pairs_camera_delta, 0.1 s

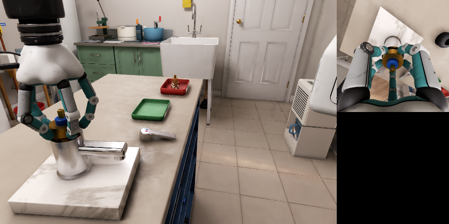R -197 24 409, 1 90 43, 46 -38 80, 48, tips 0 -32 146, 30 -10 147, 18 26 147, -20 26 147, -31 -10 147. Base. Camera 333, -1 -90 -43

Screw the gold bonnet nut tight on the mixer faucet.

position x=+0 y=+0 z=+0 rotation rx=+0.0 ry=-0.4 rz=-0.3 grip=-1 thumb thumb_x=+0 thumb_y=+0 thumb_z=-1 index index_x=+1 index_y=+0 index_z=-1 middle middle_x=+1 middle_y=+0 middle_z=-1 ring ring_x=+0 ring_y=+0 ring_z=-1 little little_x=+1 little_y=+1 little_z=-1
